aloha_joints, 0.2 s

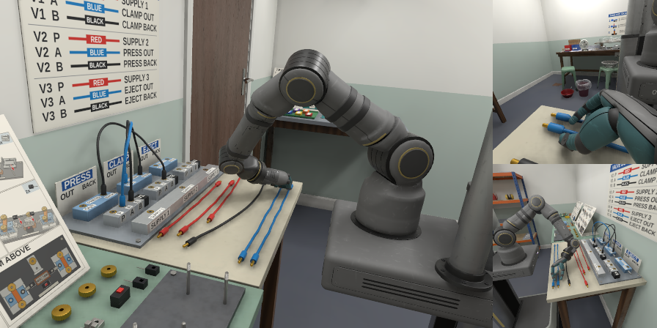R joints -25 50 -37 107 -20 70 -160, 335 -198 16, -2 -76 -64, -100 0 4, 10, tips 13 24 104, 13 55 105, 5 37 62. Torso joints 484. Base. Camera 173 791 402, 25 -92 -31, -96 -29 7
[-0.435, 0.881, -0.642, 1.871, -0.348, 1.226, -2.800, 0.12, 0.013, 0.024, 0.104, 0.013, 0.055, 0.105, 0.005, 0.037, 0.062, 0.484, 0.000, 0.000, 0.000]

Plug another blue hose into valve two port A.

[-0.413, 0.905, -0.638, 1.862, -0.351, 1.199, -2.803, 0.03, 0.013, 0.029, 0.104, 0.013, 0.050, 0.105, 0.005, 0.037, 0.062, 0.484, 0.000, 0.000, 0.000]
